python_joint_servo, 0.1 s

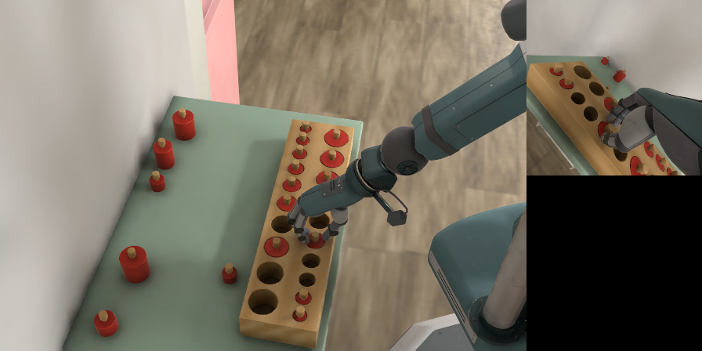R joints -73 -4 140 3 -1, 170 403 77, 3 7 -100, 29 95 8, 21, tips 15 29 124, 24 65 125, 6 65 125. Torso joints 438. Base. Camera -516 673 1062, 64 -17 -75, -27 -96 -2
arm.servo_j([-1.267, -0.072, 2.438, 0.052, -0.009])
arm.gripper.move(0.021)
arm.move_thumb(0.015, 0.029, 0.124)
arm.move_index(0.024, 0.065, 0.125)
arm.move_middle(0.006, 0.065, 0.125)
torso.move(0.438)
base.move(0.000, 0.000, 0.000)

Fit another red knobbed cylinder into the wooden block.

arm.servo_j([-1.270, -0.094, 2.400, 0.111, -0.014])
arm.move_index(0.024, 0.066, 0.125)
arm.move_middle(0.006, 0.066, 0.125)
